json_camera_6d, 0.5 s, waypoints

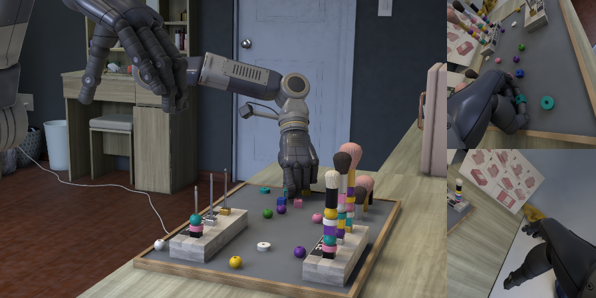R -102 -58 708, -1 98 22, 92 9 -37, 96, tips 15 -12 123, 21 106 124, 4 106 125, -13 107 122, -28 104 102. L 136 102 1323, -1 98 22, -3 -22 98, 4, tips 18 -33 105, 18 -61 107, 6 -44 72, -10 -40 64, -21 -39 58. Base. Camera 1198, 1 -98 -22
{"right": {"position": [-0.102, -0.058, 0.708], "rotation": [0.381, -0.199, 0.903, 0.925, 0.091, -0.370], "gripper": 0.096, "thumb": [0.015, -0.012, 0.123], "index": [0.021, 0.106, 0.124], "middle": [0.004, 0.106, 0.125], "ring": [-0.013, 0.107, 0.122], "little": [-0.028, 0.104, 0.102]}, "left": {"position": [0.136, 0.102, 1.323], "rotation": [-1.000, 0.000, -0.026, -0.025, -0.217, 0.976], "gripper": 0.004, "thumb": [0.018, -0.033, 0.105], "index": [0.018, -0.061, 0.107], "middle": [0.006, -0.044, 0.072], "ring": [-0.010, -0.040, 0.064], "little": [-0.021, -0.039, 0.058]}, "base": [0.000, 0.000, 0.000]}

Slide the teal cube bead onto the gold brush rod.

{"right": {"position": [-0.102, -0.058, 0.708], "rotation": [0.381, -0.200, 0.903, 0.925, 0.091, -0.370], "gripper": 0.096, "thumb": [0.015, -0.012, 0.123], "index": [0.021, 0.106, 0.124], "middle": [0.004, 0.106, 0.125], "ring": [-0.013, 0.107, 0.122], "little": [-0.028, 0.104, 0.102]}, "left": {"position": [0.128, 0.073, 1.305], "rotation": [-0.995, 0.015, -0.100, -0.100, -0.216, 0.971], "gripper": 0.000, "thumb": [0.018, -0.037, 0.105], "index": [0.019, -0.057, 0.106], "middle": [0.006, -0.044, 0.066], "ring": [-0.010, -0.041, 0.059], "little": [-0.021, -0.040, 0.054]}, "base": [0.000, 0.000, 0.000]}
